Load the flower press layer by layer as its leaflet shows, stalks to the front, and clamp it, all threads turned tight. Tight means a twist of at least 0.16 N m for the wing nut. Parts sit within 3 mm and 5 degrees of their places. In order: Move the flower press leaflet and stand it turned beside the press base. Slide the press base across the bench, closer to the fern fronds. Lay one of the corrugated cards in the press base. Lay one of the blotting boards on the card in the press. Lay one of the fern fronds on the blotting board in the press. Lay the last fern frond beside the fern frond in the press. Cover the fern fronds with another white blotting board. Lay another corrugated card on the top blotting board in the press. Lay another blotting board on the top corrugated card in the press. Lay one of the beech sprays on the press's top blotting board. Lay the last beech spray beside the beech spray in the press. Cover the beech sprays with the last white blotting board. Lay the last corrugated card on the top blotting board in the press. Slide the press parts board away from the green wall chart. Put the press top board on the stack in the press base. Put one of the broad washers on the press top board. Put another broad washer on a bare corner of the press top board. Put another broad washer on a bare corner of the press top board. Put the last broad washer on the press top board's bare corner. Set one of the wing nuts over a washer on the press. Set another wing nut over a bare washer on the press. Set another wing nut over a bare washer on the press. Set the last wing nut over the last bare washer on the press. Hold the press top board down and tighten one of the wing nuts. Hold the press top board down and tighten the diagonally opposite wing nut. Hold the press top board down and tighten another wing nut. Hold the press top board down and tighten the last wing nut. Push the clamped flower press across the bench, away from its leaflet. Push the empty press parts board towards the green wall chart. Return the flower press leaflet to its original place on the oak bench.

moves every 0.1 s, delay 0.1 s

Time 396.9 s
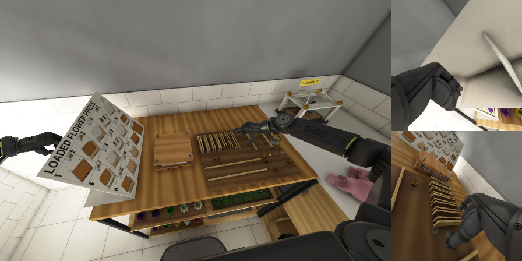C546 R560626360479597510417477551031t513509593i513568592m505537562r492534555l482532550e620565281 L379603319529592525429539441000t517463568i515460604m505463563r491466556l481467551e373558225 E490546

R499488495493530495500t501509499i501495500 L528474427
R499498496493531495500t500504500i500497500 L528474426e517475426
R500512496494531494500t500501500e498496504 L528475426e524479429
R500523496494531494500 L528475427e531482430
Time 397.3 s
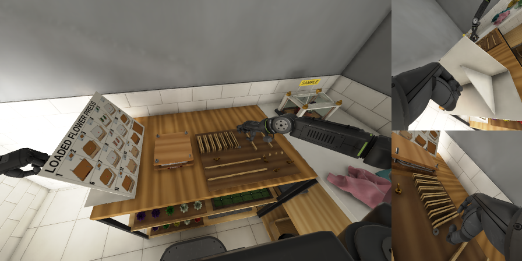C546 R560623359489599507440488579018t514518591i514561592m505537562r492534555l482532550e621561280 L389594294529592526429538441000t517463568i515460604m505463563r491466556l481467551e378548198 E490546

R500528497494530494500t500501500 L528478430e536491434
R500528498495527495500t500501499i501497499l500501499 L528485435e539498440
R500522498496521496500t500501500i500499500l500501500 L528502450e533507455
R501516498497515497500t500501500i500501500 L527523467e523512470
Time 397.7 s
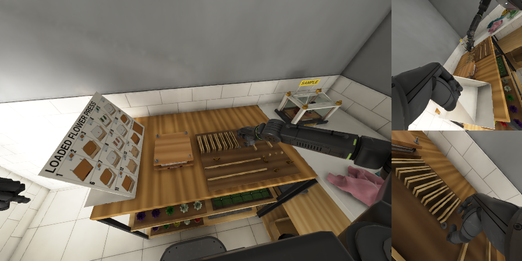C546 R560633358497600502471497596016t514518590i514559591m505537562r492534555l482533550e618564285 L399588270529592526429539441000t517463568i515460604m505463563r491466556l481467551e391546176 E490546

R501509499499509497500 L526546487
Ri500501500 L525561502
R500501500500501499500 L524568509
L523565510
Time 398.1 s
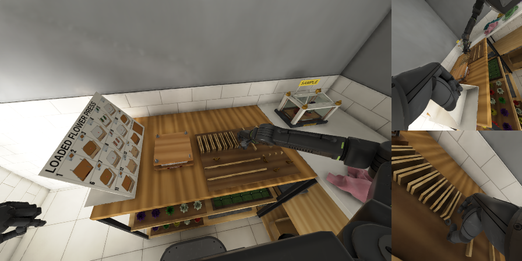C546 R561636357500600501481499598016t514519591i514560592m505537562r492534555l482533550e617566286 L408605266530592526429540441000t517463568i515460604m505463563r491466556l481467551e390552176 E490546

L518552507
L513536504
L507519502
hold
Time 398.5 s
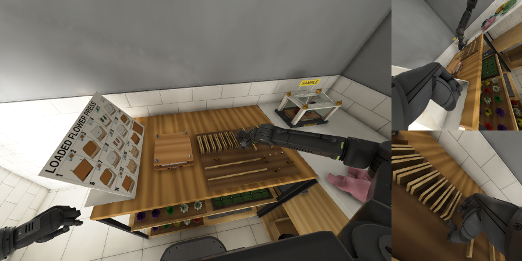C546 R561636357500600501481499598016t514519591i514560591m505537562r492534555l482533550e617565286 L415623269531592525429540441000t517463568i515460604m505463563r491466556l481467551e386556183 E490546

hold
hold
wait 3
L499500499
hold
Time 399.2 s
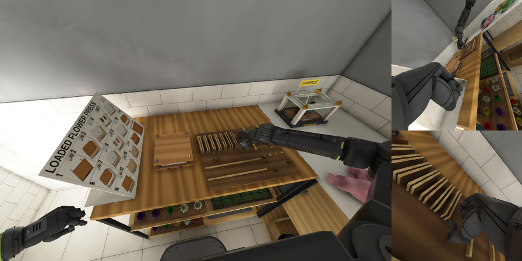C546 R561636357500600501481499598016t514519591i514560591m505537562r492534555l482533550e617566286 L415624269530592525429539441000t517463568i515460604m505463563r491466556l481467551e385556183 E490546

hold
hold
R501506500
R501513501499500500500
R501517501
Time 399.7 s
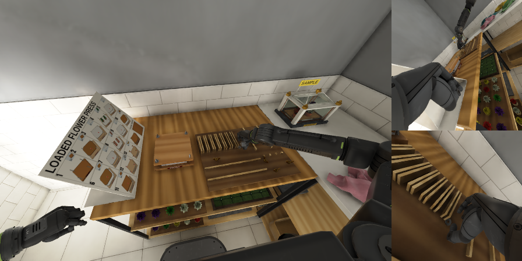C546 R561638357500600500481500598016t514519591i514560591m505537562r492534555l482533550e616566286 L414624269530592525429539441000t517463568i515460604m505463563r491466556l481467551e385556183 E490546

R501515501
R501512500
R501509499
hold
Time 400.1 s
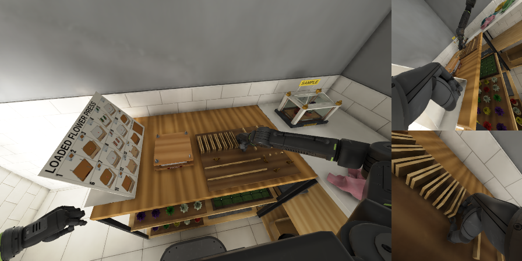C546 R561643358500600499481501598016t514519591i514560591m505537562r492534555l482533550e615568287 L414624269530592525429539441000t517463568i515460604m505463563r491466556l481467551e385556183 E490546

hold
hold
Rt501505500i501495500
hold
R500500499
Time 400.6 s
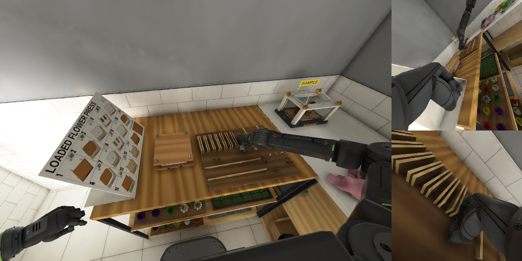C546 R561644358500600500481500598013t514521591i515558591m505537562r492534555l482533550e615568287 L414624269530592525429539441000t517463568i515460604m505463563r491466556l481467551e385556183 E490546

Ri500496501
Rt500501500i500496501
Rt500501500i500495500
Rt500502500i500495500
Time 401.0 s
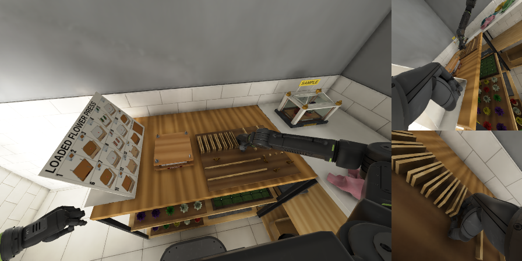C546 R561644358500600500481500598008t515525591i515554592m505537562r492534555l482533550e615568287 L414624269530592525429539441000t517463568i515460604m505463563r491466556l481467551e385556183 E490546

Rt500503500i501495500
Rt500503500i501495500
Rt500500499i500499499
Rt500502498i500497498m500500499r500500499l501500498
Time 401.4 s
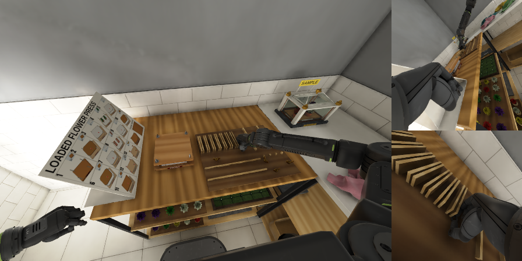C546 R561644358500600500481500598005t515526591i515550592m505536562r492534555l482533550e615568287 L414624269530592525429539441000t517463568i515460604m505463563r491466556l481467551e385556183 E490546

Rm500500497r500500497
Rt501504499i501496499
Rm500500497l500500498
Rm500500497r500500498l500500498
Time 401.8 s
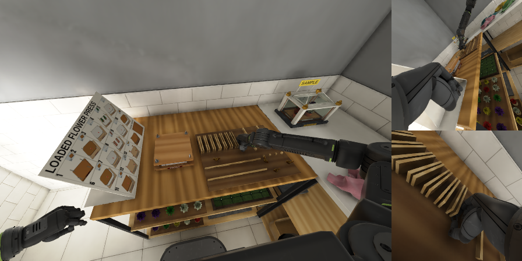C546 R561644358500600500481500598005t515525591i515550591m505537559r492534553l482533548e615568287 L414624269530592525429539441000t517463568i515460604m505463563r491466556l481467551e385556183 E490546

hold
hold
Rm500500499r500501499l500501498
R500498499
R500496499
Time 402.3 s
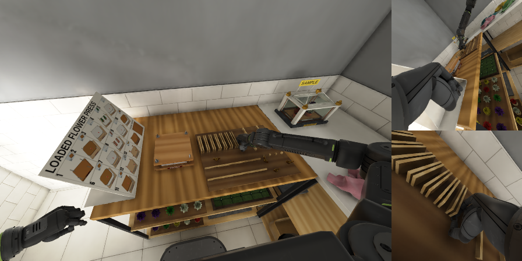C546 R561644358500600500481500598005t515526591i516550592m505537556r492534551l482534545e615568287 L414624269530592525429539441000t517463568i515460604m505463563r491466556l481467551e385556183 E490546

R500492499
R498488499
R494486497500499500500
R488484495500497500500
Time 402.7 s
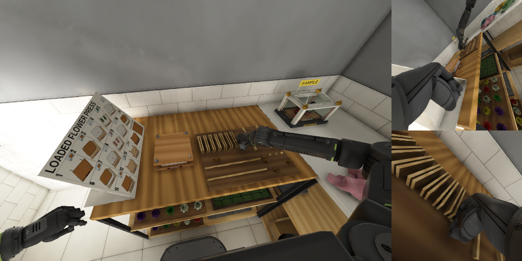C546 R560640358500600500481500598004t515526591i516549592m505537556r492534550l482534545e616567287 L414624269530592525429539441000t517463568i515460604m505463563r491466556l481467551e385556183 E490546

R482483493500496500500
R472482491500494500500t499502499i500496498r500501499
R464481489500493501500m500501499
R461482487500493500500i500498499
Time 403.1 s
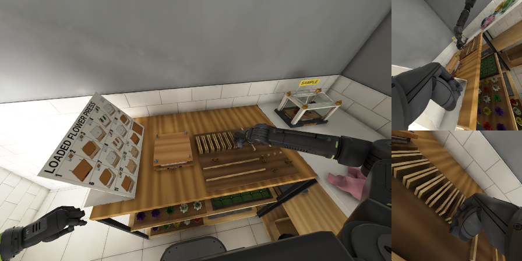C546 R552634355500600500474500597000t515530589i516545590m505537556r492535550l482534545e615567289 L414624269530592525429539441000t517463568i515460604m505463563r491466556l481467551e385556183 E490546

R461483486500493500500t500500501i500500501m500500506r500499506l500499505e490498514
R461483486500492500500t500503502i500498502m500499507e488497516
R465485488500493500500t500504501i500497501r500499505
R478490492500495500500t500505500
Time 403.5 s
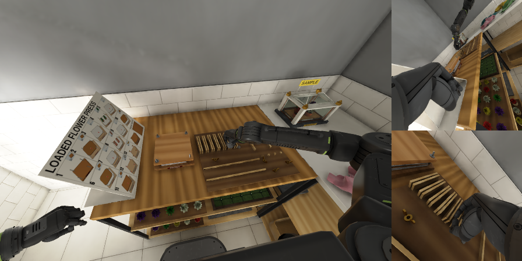C546 R538628350500600500466500594000t515532591i516544592m505536562r492534555l482533549e611566294 L414624269530592525429539441000t517463568i515460604m505463563r491466556l481467551e385556183 E490546

Rt500505500
Rt500501499i500498499
R500499499500500501500t501502498i501497498m500500498r500500498l501500499
Ri501496498l500500498
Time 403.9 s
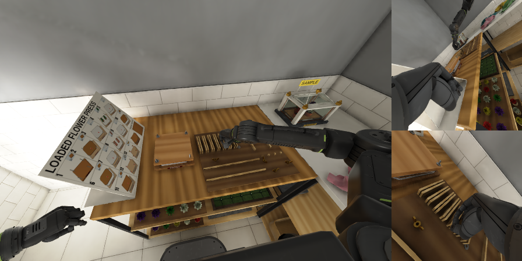C546 R535627350500600500464500593000t514534590i516543592m505536562r492534555l482533550e610566295 L414624269530592525429539441000t517463568i515460604m505463563r491466556l481467551e386556183 E490546

Rm500500497r500500497l500500498
R501500500t500502499i500497499
R507502501500503500500t500498500i500502500m500500499r500500499
R515505504500507500500t499492501i498511500m500500502r500500502l500500501
R527510508500514500500t499487500i498516500
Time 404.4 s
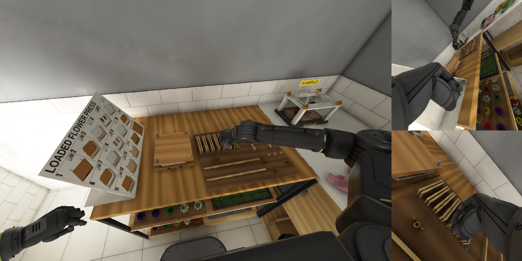C546 R536628350500600500466500594000t515532590i516543591m505536559r492534553l482533548e611566294 L415624269530592525429539441000t517463568i515460604m505463563r491466556l481467551e386556183 E490546

R538514511500520500500t499488500i498514500
R545517513500524500500t500492500i499508500m500500502r500500501l500500501
R545517513501524500500
R537513511501520499500l501500501
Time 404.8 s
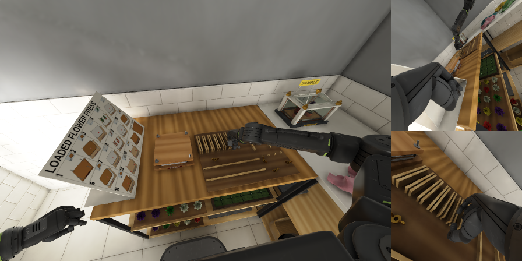C546 R550633354499600499490501599015t514520590i514559592m505536562r492534555l482533549e613568290 L414624269530592525429539441000t517463568i515460604m505463563r491466556l481467551e385556183 E490546

R527509508501514499500
R515505504500508499500
hold
hold
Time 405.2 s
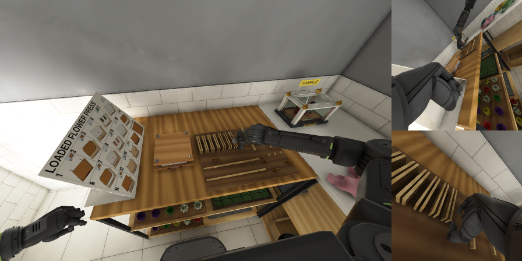C546 R558636357500600500506500600016t514519591i514559592m505536562r492534555l483533550e614568289 L414624269530592525429539441000t517463568i515460604m505463563r491466556l481467551e385556183 E490546

hold
R503504500
R506509502
R506514502
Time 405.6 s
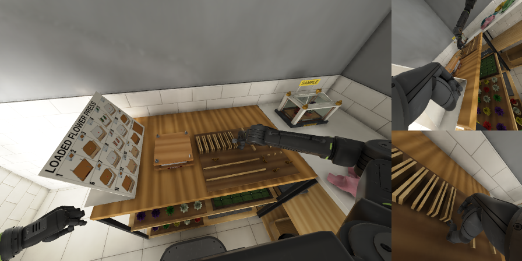C546 R560638358500600500507500600016t514519591i514559592m505536562r492534555l483533550e614569289 L414624269530592525429539441000t517463568i515460604m505463563r491466556l481467551e385556183 E490546

R503516500
R501515499e497503503
R500511499
R500506500501500500500
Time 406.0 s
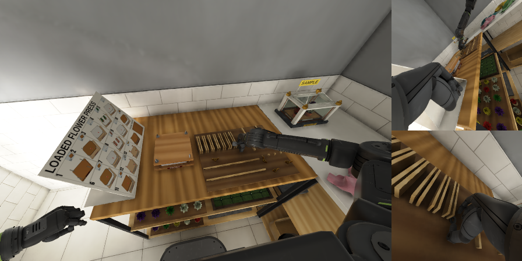C546 R560643358500600500506500600016t514519591i514559592m505536562r492534555l483533550e613570290 L414624269530592525429539441000t517463568i515460604m505463563r491466556l481467551e385556183 E490546

hold
hold
hold
Rt500505500i500495501
hold
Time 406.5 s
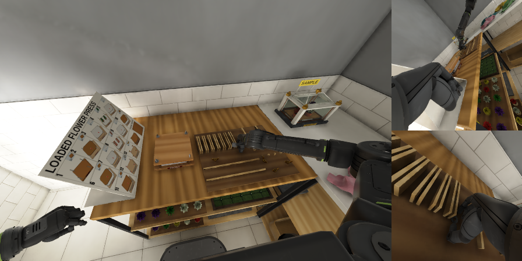C546 R560644358500600500507500600015t514520591i514559591m505536562r492534555l483533550e613571290 L414624269530592525429539441000t517463568i515460604m505463563r491466556l481467551e385556183 E490546

hold
Ri501495500
Rt501502500i501494500
hold
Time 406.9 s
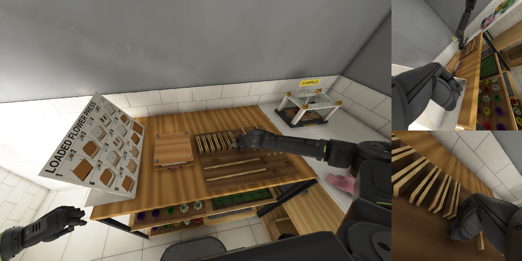C546 R560644358500600501507499600008t514524591i515554592m505536562r492534555l483533550e613570290 L414624269530592525429539441000t517463568i515460604m505463563r491466556l481467551e385556183 E490546

Rt500502500i500495500
Rt500503500i501495500
Ri501495500
Rt500500499i500498499
Rt500502498i500496498m500500498r500500498l500500498
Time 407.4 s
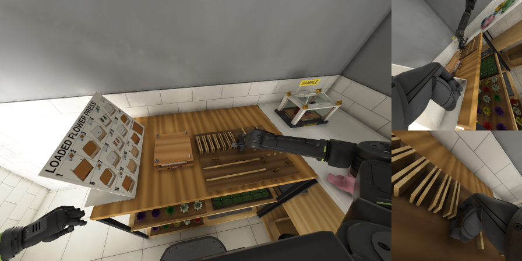C546 R560644358500600501507499600005t515526591i515550593m505536562r492534555l483533550e613570290 L414624269530592525429539441000t517463568i515460604m505463563r491466556l481467551e385556183 E490546

Rm500500497
R501500498t500504498i501495498r500500497l500500498
Rm500500497l500500498
hold
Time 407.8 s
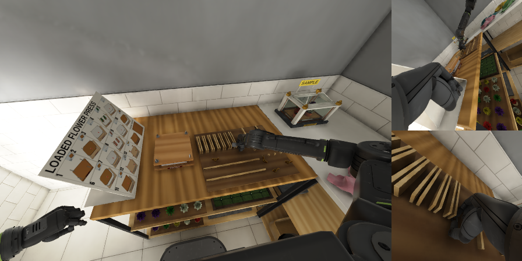C546 R560644358500600500507500600005t515525590i515550592m506536560r492534553l482533548e613570290 L414624269530592525429539441000t517463568i515460604m505463563r491466556l481467551e385556183 E490546

Rt500504499m500500497r500500498l500500498
hold
hold
R500499499
R500498499m500501499r499501499l500501499
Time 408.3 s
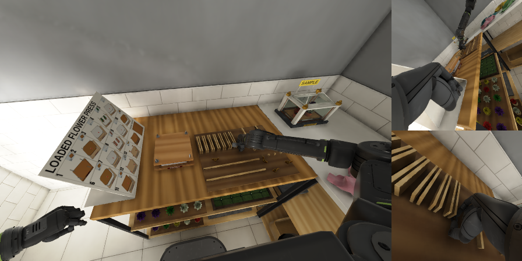C546 R560644358500600500507500600005t515525591i515550592m506536556r492534550l482533545e613570290 L414624269530592525429539441000t517463568i515460604m505463563r491466556l481467551e386556183 E490546

R500495500
R500491500
R498488498500499500500
R495486497500498500500
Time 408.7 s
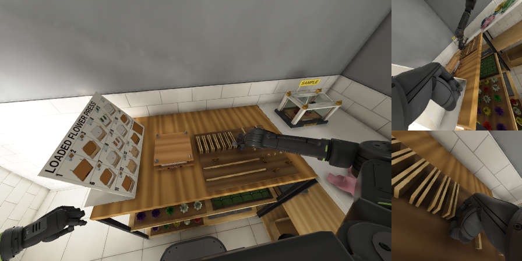C546 R560641358500600500506500600006t515525591i515549592m506537556r491535550l482534545e613570289 L414624269530592525429539441000t517463568i515460604m505463563r491466556l481467551e385556183 E490546

R489485495500495500500
R484484494500493500500
R478485492500491500500
R474486491500490500500t500503499i500497499r500501500
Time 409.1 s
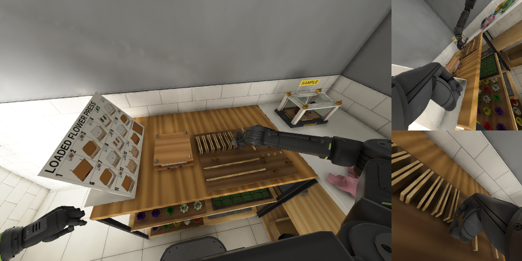C546 R555636356500600500499500600000t515528590i516546590m506537556r491535550l482534545e613568290 L414624269530592525429539441000t517463568i515460604m505463563r491466556l481467551e385556183 E490546

R471487490500489500500
R471487490500488500500t500500501i500500502m500499507r500499506l500498505
R471487490500488500500t500503501i500497501
R471487489500488501500t500504501e492496510
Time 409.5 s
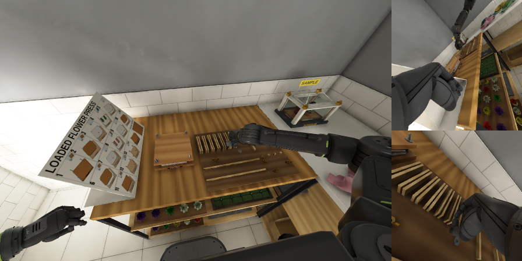C546 R544631353501600501484499599000t515530590i516545591m506536561r491534554l482533548e611568292 L414624269530592525429539441000t517463568i515460604m505463563r491466556l481467551e385556183 E490546

R476490491500491501500t500505500
Rt500505500i500499500
R495498497499498500500t500500499
R500499499t501502498i501497498m500501499r500500499l501501499
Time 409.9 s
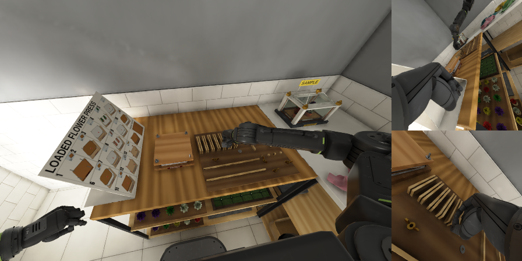C546 R538629351500600500477500597000t514534591i516543592m506536562r491534555l482532550e610567295 L415624269530592525429539441000t517463568i515460604m505463563r491466556l481467551e386556183 E490546

Ri501496498m500500498r500500498l501501498
Rm500500497r500500497
Rt500502499r500500498
R508502499500503500500t500499500i500501500
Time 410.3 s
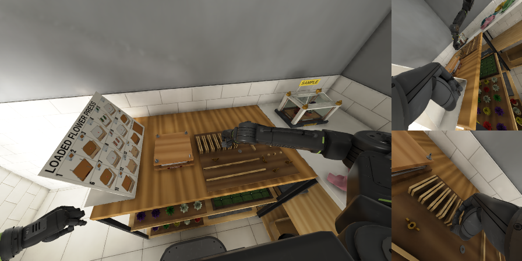C546 R538629351500600500476500597000t515533590i517542591m506536560r491534553l482533548e610567295 L414624269530592525429539441000t517463568i515460604m505463563r491466556l481467551e386556183 E490546

R519506499500507500500t500493501i499510500m500500501r500500501l500500501
R536512499500514500500t499488501i498516500m500500503r500500502
R551517499500520500500t499488500i497515500l500499502
R551517499500520500500i498509500r500500502l500500501
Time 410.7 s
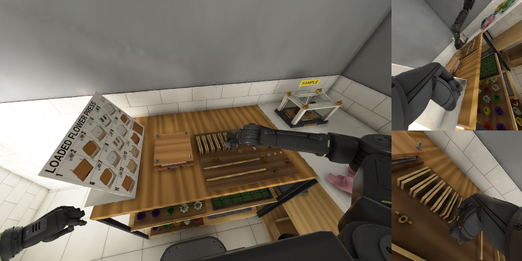C546 R549632351500600500491500600010t514523591i515556591m506536562r491534554l482533549e614567290 L415624269530592525429539441000t517463568i515460604m505463563r491466556l481467551e386556183 E490546

R542513499500517500500l500500501
R525507500501510500500
R511503500
hold
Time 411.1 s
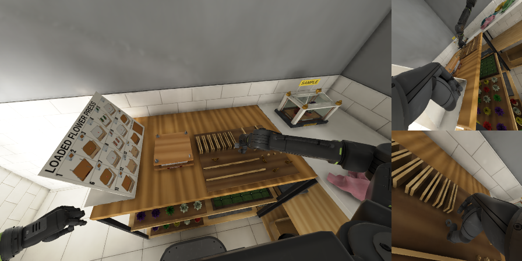C546 R560636351500600500506500600015t514520590i514559591m506536562r491534556l482533550e617567285 L414624269530592525429539441000t517463568i515460604m505463563r491466556l481467551e385556183 E490546

hold
hold
R501506499
R502513499499500499500
R502516500
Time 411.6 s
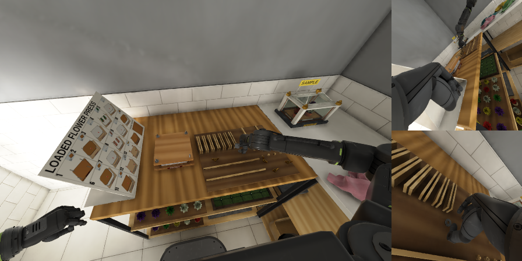C546 R560638351500600500506500600016t514520590i514559591m506536562r491534556l482533550e616568286 L414624269530592525429539441000t517463568i515460604m505463563r491466556l481467551e385556183 E490546

R501515500
R501512499
R501509499
R501505499
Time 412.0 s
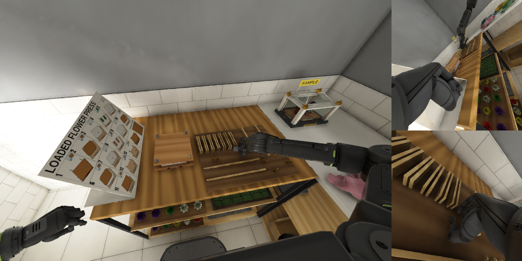C546 R560643351501600499506501600016t514520590i514559591m506536562r491534556l482533550e615570286 L414624269530592525429539441000t517463568i515460604m505463563r491466556l481467551e385556183 E490546

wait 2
R500500499
hold
Rt500502500i500498500
Rt501505500i501496500
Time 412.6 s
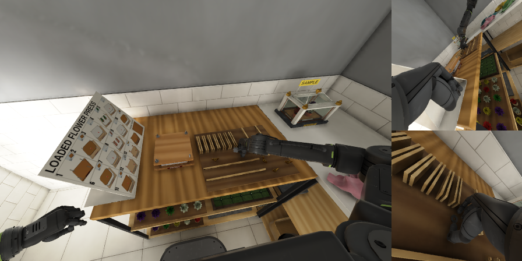C546 R560644351501600500506500600015t514520590i514559591m506536562r491534556l482533550e615570286 L414624269530592525429539441000t517463568i515460604m505463563r491466556l481467551e385556183 E490546

hold
Ri501496500
Ri500496500
Rt500501500i500496500
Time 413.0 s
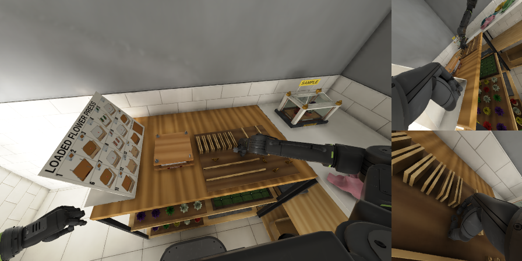C546 R560644351501600499506500600008t515524590i515554591m506536562r491534556l482533550e615570286 L414624269530592525429539441000t517463568i515460604m505463563r491466556l481467551e385556183 E490546

Rt500502500i500496501
Rt500503500i500496501
Rt500503500i500496500
Rt500503500i501495500
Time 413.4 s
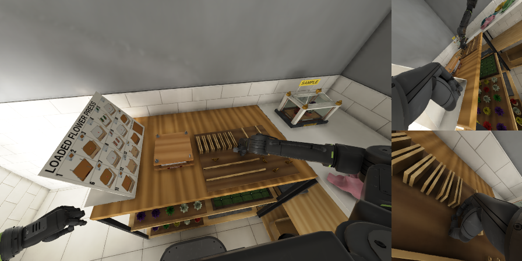C546 R560644351501600500506500600005t515526591i515551592m506536562r491534556l482533550e615570286 L414624269530592525429539441000t517463568i515460604m505463563r491466556l481467551e385556183 E490546

Rt500500499i500498499r500500499
Rt500502498i500497498m500500498r500500498l501500498
Rm500500497r500500497
Rt501504499i501496499
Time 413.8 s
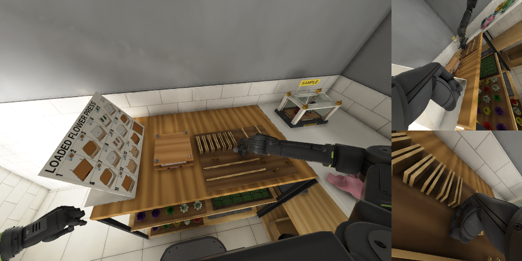C546 R560644351501600499506500600005t514526590i515551591m506536561r492534554l482533548e615570286 L414624269530592525429539441000t517463568i515460604m505463563r491466556l481467551e385556183 E490546

Rm500500497r500500498l500500498
Rm500500497r500500498
Rr500500498l500500498
hold
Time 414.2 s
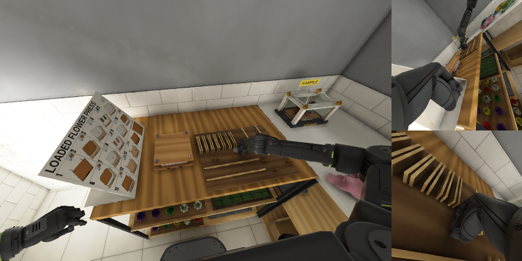C546 R560644351501600499506500600005t515526591i515550592m506536557r492533551l482533546e615570287 L414624269530592525429539441000t517463568i515460604m505463563r491466556l481467551e385556183 E490546

hold
R500499499t500504498m500501499r500501499l500501499
R500498499
R500495499
R500491499
R498488499
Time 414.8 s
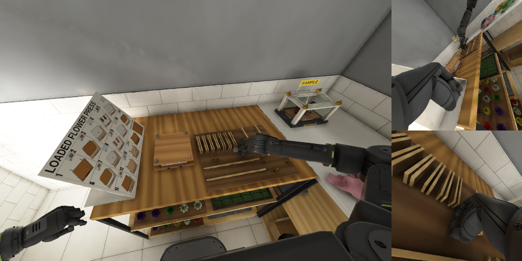C546 R560643351501600499506501600005t514526591i515551592m506537556r492534550l482534545e616570286 L414624269530592525429539441000t517463568i515460604m505463563r491466556l481467551e385556183 E490546

R495486498500498500500e501493501
R489484497500496500500e500492503
R484484496500494500500
R479485494500491500500
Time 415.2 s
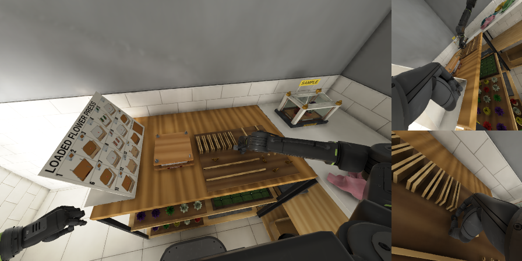C546 R558638351501600500503500600005t514526591i515551592m506537556r492534550l482534545e615568287 L414624269530592525429539441000t517463568i515460604m505463563r491466556l481467551e385556183 E490546

R475486493500490501500
R472487493500488501500
R470487493500488500500
R470487492500488500500
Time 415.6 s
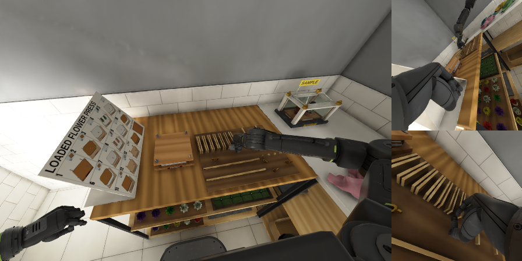C546 R548633349501600500490500600005t514526590i515551592m506537556r492534550l482534545e614567290 L414624269530592525429539441000t517463568i515460604m505463563r491466556l481467551e385556183 E490546

R471487492500488500500
R471488492500488501500
R471488493500488501500
R470488493500488500500e487497515
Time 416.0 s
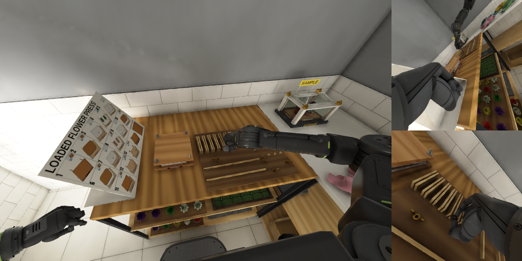C546 R538629346501600500476500597005t514526590i515551592m506537556r492534550l482534545e611568294 L414624269530592525429539441000t517463568i515460604m505463563r491466556l481467551e386556183 E490546

R470489493500489500500
R471492492500489500500
R471495492500488501500
R471497492500488501500
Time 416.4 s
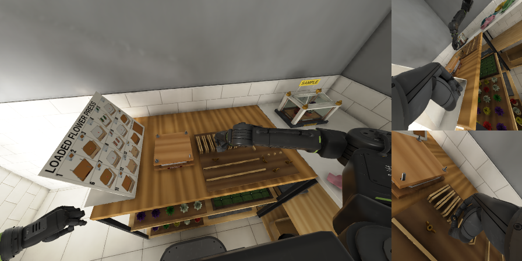C546 R527625343501600500462501593005t514526590i515551592m506537556r492534550l482534545e606567299 L415624269530592525429539441000t517463568i515460604m505463563r491466556l481467551e386556183 E490546

R471498493500488501500
R471500493500488500500
R471500493500488500500
R471501492500488500500t501503499i500495498r500501499e482501514
